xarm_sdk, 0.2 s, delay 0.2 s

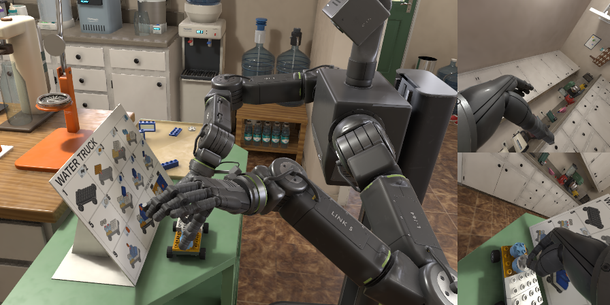R 445 185 90, 0 0 -100, 69 73 0, 0, tips 13 34 102, 14 43 102, 5 37 61, -8 34 54, -17 33 49. L 420 519 337, 66 56 -50, -38 -32 -87, 81, tips 13 10 103, 18 -89 104, 3 -90 105, -11 -90 102, -24 -88 86. Base. Camera 328 950 690, 3 -88 -47, -100 -6 4
right.set_servo_cartesian([444.6, 185.4, 90.0, -180.0, 0.1, 136.5])
right.set_gripper_position(0)
right.move_thumb(13.2, 33.7, 101.9)
right.move_index(14.4, 43.1, 102.5)
right.move_middle(5.2, 36.5, 60.9)
right.move_ring(-8.2, 33.8, 54.2)
right.move_little(-17.5, 33.1, 49.3)
left.set_servo_cartesian([419.9, 518.7, 337.4, -120.0, -0.2, -49.8])
left.set_gripper_position(850)
left.move_thumb(12.7, 10.3, 103.3)
left.move_index(17.7, -89.0, 104.3)
left.move_middle(3.3, -89.5, 105.2)
left.move_ring(-10.5, -90.1, 102.1)
left.move_little(-23.7, -87.9, 85.7)
base.move(0.0, 0.0, 0.0)

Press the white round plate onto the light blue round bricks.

right.set_servo_cartesian([444.6, 184.6, 76.5, -180.0, 0.1, 136.5])
right.set_gripper_position(48)
right.move_thumb(12.7, 27.0, 104.9)
right.move_index(13.3, 52.1, 105.8)
right.move_middle(5.2, 36.5, 62.2)
right.move_ring(-8.1, 33.7, 55.6)
right.move_little(-17.5, 33.1, 50.5)
left.set_servo_cartesian([420.0, 518.7, 337.3, -120.0, -0.1, -49.8])
left.move_thumb(12.6, 10.3, 103.3)
left.move_index(17.8, -89.0, 104.3)
left.move_middle(3.3, -89.5, 105.3)
left.move_ring(-10.6, -90.1, 102.1)
base.move(0.1, 0.2, 0.0)
